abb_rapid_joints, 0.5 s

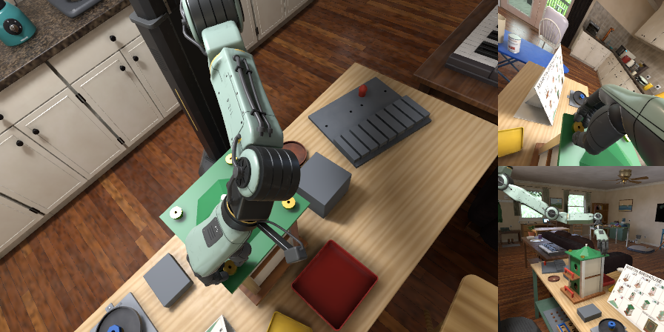R joints 38 54 37 -36 -86 83, 581 -543 340, 0 1 -100, -50 -87 -1, 17, tips 17 38 148, 31 74 149, 8 73 149, -13 51 68. Torso joints 826. Base. Camera 770 -559 915, -43 31 -85, 78 60 -18
MoveAbsJ [38.2,53.8,37.4,-36.2,-85.9,82.6], vmax, fine, tool0;
g_MoveTo 16.6;
Set_thumb [17.2,38.1,148.2];
Set_index [30.6,74.2,149.3];
Set_middle [8.4,73.5,149.2];
Set_ring [-13.4,50.8,67.9];
Set_torso [825.7];
Set_base [0.0,0.0,0.0];

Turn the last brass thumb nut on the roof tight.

MoveAbsJ [38.3,53.8,37.5,-36.3,-86.0,82.6], vmax, fine, tool0;
g_MoveTo 19.3;
Set_thumb [16.9,37.4,148.3];
Set_index [30.8,75.8,149.5];
Set_middle [7.8,74.1,149.3];
Set_ring [-13.4,50.7,68.2];
